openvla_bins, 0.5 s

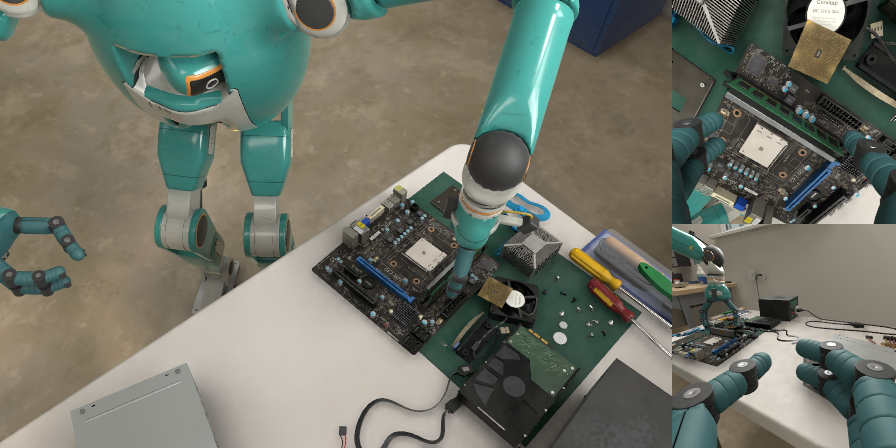R -345 51 783, 94 31 -13, -32 75 -58, 20, tips 0 -19 146, 12 18 146, -12 18 147. L 185 48 933, -3 52 85, -25 82 -52, 100, tips 0 59 146, 12 -58 147, -12 -58 147. Camera 835, 0 -61 -79

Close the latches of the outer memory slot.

128 128 128 128 128 128 41 128 128 128 128 128 128 128 128 128 127 128 130 109 167 179 202 128 128 128 128 128 128 128 128 128
